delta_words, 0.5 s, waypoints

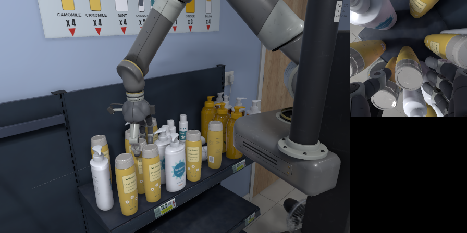R -142 398 829, 0 100 4, 8 -4 100, 72, tips 0 -48 176, 30 42 178, 0 48 178, -30 43 178. Base. Camera 601, -1 33 94, 100 3 0

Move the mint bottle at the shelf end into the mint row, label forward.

R left 2 up 12 ccw 1 close 4t500500500i500502500m500496500r500501500 B500500500
